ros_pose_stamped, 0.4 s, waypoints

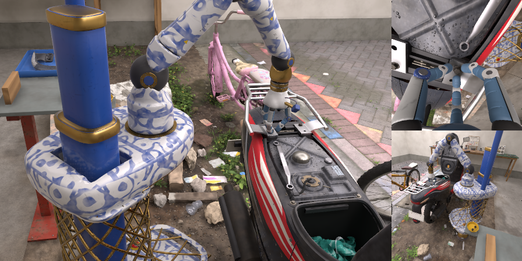R 429 -227 56, -1 1 -100, -66 75 1, 21, tips 0 -18 146, 16 10 146, -16 9 146. Base. Camera -671 -775 705, 68 55 -49, 64 -76 3
pose: {position: {x: 0.4285, y: -0.2267, z: 0.0559}, orientation: {x: 0.354, y: -0.935, z: -0.004, w: 0.003}}
gripper: {position: 0.0209}
thumb: {thumb_x: 0.0000, thumb_y: -0.0182, thumb_z: 0.1463}
index: {index_x: 0.0159, index_y: 0.0096, index_z: 0.1460}
middle: {middle_x: -0.0163, middle_y: 0.0089, middle_z: 0.1464}
base: {forward: 0.0000, left: 0.0000, turn_left: 0.000}

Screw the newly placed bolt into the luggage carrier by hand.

pose: {position: {x: 0.4285, y: -0.2264, z: 0.0517}, orientation: {x: 0.413, y: -0.911, z: -0.003, w: 0.000}}
gripper: {position: 0.0127}
thumb: {thumb_x: 0.0000, thumb_y: -0.0142, thumb_z: 0.1463}
index: {index_x: 0.0129, index_y: 0.0076, index_z: 0.1460}
middle: {middle_x: -0.0123, middle_y: 0.0069, middle_z: 0.1464}
base: {forward: -0.0001, left: 0.0000, turn_left: 0.000}
